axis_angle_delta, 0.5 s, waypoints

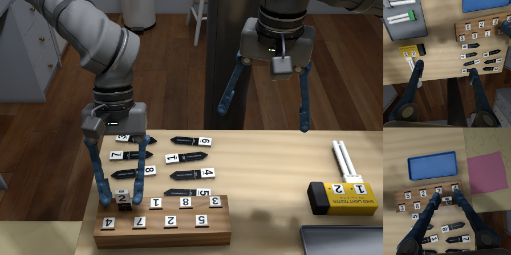R 661 21 100, 38 18 -91, 43 -90 0, 37. L 487 213 215, 0 0 -100, 10 -99 0, 124. Camera 967 286 636, -66 -28 -69, -40 92 0

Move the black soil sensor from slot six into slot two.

right position: 0.0 0.0 0.9; rotation: -0.33 0.21 0.92 0.6; gripper: 0.0
